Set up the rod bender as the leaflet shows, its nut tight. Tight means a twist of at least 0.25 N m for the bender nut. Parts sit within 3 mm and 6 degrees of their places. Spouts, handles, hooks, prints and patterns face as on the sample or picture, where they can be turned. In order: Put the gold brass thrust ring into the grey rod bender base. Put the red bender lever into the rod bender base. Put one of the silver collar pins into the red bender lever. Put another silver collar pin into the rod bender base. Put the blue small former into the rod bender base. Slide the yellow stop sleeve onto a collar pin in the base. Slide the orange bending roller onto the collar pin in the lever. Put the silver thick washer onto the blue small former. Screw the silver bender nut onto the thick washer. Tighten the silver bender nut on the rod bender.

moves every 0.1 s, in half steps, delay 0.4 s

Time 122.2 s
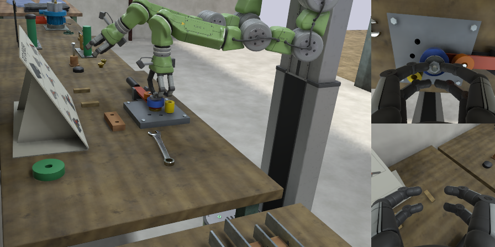C523 R415591629428567519525500597039t519473630i518528630m482527630r482472630e528560652 L483616580500600500459500591018t518519630i518485631m482491631r482509631e561557580

L501500486500590500500t500492496i500512494m500509493r500491493
L500500484500602500500
L496498484500608500500t500492496i500512494m500509495r500491495
L494498485500610500500t500492497i500511495
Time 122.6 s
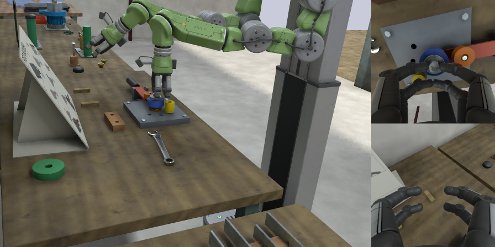C523 R415591629428567519525500597039t519473630i518528630m482527630r482472630e528560652 L484616578500600500495500600015t518517631i518485630m482494630r482506630e561558580

L491498489501610502500
L490498490501608502500
L489498492499610503500
L486498496498610501500
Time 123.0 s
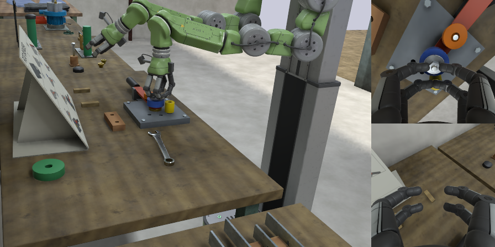C523 R415591629428567519525500597039t519473630i518528630m482527630r482472630e528560652 L482616575501600500569499573014t518516630i518487630m482494629r482506629e559561579

L486500499500610500500
L488500502500610500500
L490500506501610502500
L490500508500610500500
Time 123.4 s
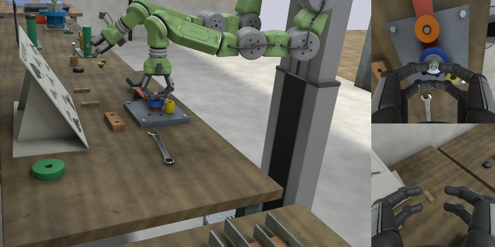C523 R415591629428567519525500597039t519473630i518528630m482527630r482472630e529560652 L479616574500600500600500499013t518515631i518486631m482494629r482506629e556563578

L494498510500610500500
L495498512501610502500
L498500513501610502500
L503500514498608501500
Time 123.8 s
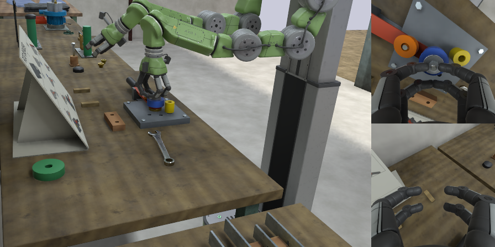C523 R415591629428567519525500597039t519473630i518528630m482527630r482472630e529560652 L476616575500600500567500425013t518515630i518486631m482494629r482506629e552565579

L505500513500610500500
L510500513500612500500
L513500511500610500500
L515500510500610500500
